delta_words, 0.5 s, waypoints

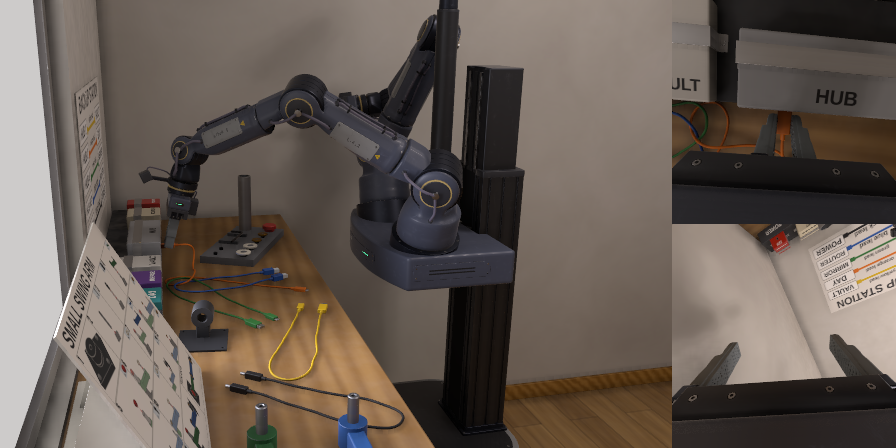R -58 228 2026, -99 14 -8, 3 -34 -94, 110. L -389 485 1581, -25 97 -6, -24 0 97, 16. Base. Camera 548, 0 27 96, 100 -1 0

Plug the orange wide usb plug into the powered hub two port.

R right 0 tipaway 0 L left 1 tipaway 0 open 15 B500500500
